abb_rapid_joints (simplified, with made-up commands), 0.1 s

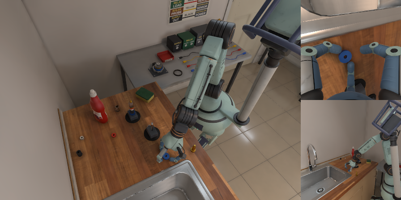R joints -21 -2 124 -26 22 94, 429 135 12, 45 6 -89, 56 -80 23, 45, tips 0 -31 133, 26 15 132, -26 15 132. Torso joints 143. Base. Camera 693 372 834, -40 -51 -76, -79 62 0
MoveAbsJ [-20.9,-2.2,124.4,-26.0,22.1,93.6], v10, fine, tool0;
g_MoveTo 45.4;
Set_thumb [0.0,-31.2,132.7];
Set_index [26.3,15.3,132.3];
Set_middle [-26.2,15.3,132.3];
Set_torso [143.3];
Set_base [0.0,0.0,0.0];

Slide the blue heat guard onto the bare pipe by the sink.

MoveAbsJ [-20.8,-1.6,124.8,-26.9,21.2,94.6], v40, fine, tool0;
g_MoveTo 45.5;
Set_thumb [0.0,-30.7,133.0];
Set_index [25.9,14.7,131.9];
Set_middle [-25.7,14.6,131.9];
Set_base [-0.1,-0.1,0.0];
